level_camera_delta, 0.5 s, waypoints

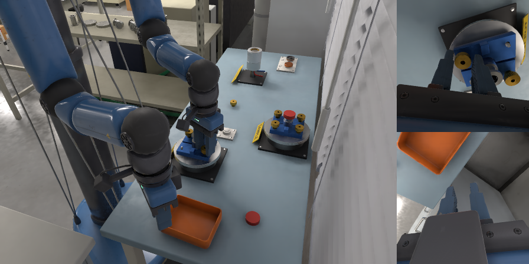R -94 510 369, 0 100 0, 44 0 -90, 24. L -1 553 629, 0 100 0, -68 0 73, 31. Base. Camera 643, -2 62 78, 100 4 0

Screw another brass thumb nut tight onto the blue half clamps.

R500500500500499500500 L500500500500477500469 B500500500
